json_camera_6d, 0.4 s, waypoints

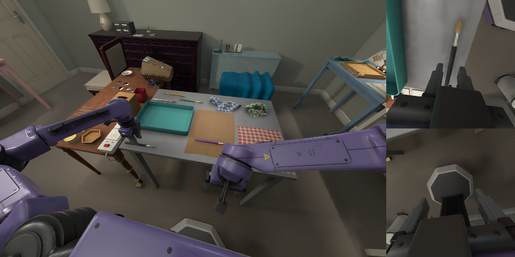R 101 213 458, 0 66 75, 97 17 -15, 94. L -293 58 670, 0 66 75, -17 74 -65, 31. Base. Camera 591, 0 -66 -75
{"right": {"position": [0.101, 0.213, 0.458], "rotation": [0.233, -0.728, 0.645, 0.972, 0.175, -0.155], "gripper": 0.094}, "left": {"position": [-0.293, 0.058, 0.670], "rotation": [0.985, 0.129, -0.114, -0.172, 0.738, -0.653], "gripper": 0.031}, "base": [0.000, 0.000, 0.000]}

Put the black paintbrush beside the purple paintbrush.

{"right": {"position": [0.101, 0.213, 0.458], "rotation": [0.233, -0.728, 0.645, 0.972, 0.175, -0.154], "gripper": 0.094}, "left": {"position": [-0.291, 0.082, 0.697], "rotation": [0.985, 0.129, -0.114, -0.172, 0.738, -0.653], "gripper": 0.031}, "base": [0.000, 0.000, 0.000]}
